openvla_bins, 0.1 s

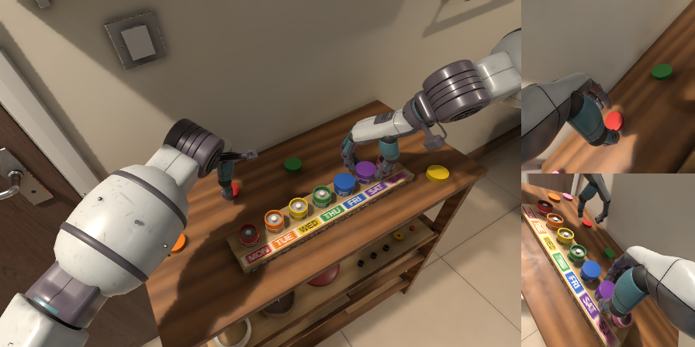R 252 -13 722, 11 68 73, -83 -34 44, 40, tips 23 27 153, 29 89 154, 6 87 154. L -83 20 768, 11 68 73, 11 72 -69, 63, tips 21 -16 153, 29 -99 154, 6 -99 154. Camera 609, -11 -68 -73

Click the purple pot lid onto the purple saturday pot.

128 128 128 128 128 128 54 127 123 130 128 131 129 128 129 129 128 130 130 128 128 128 134 128 128 128 128 128 128 128 128 128
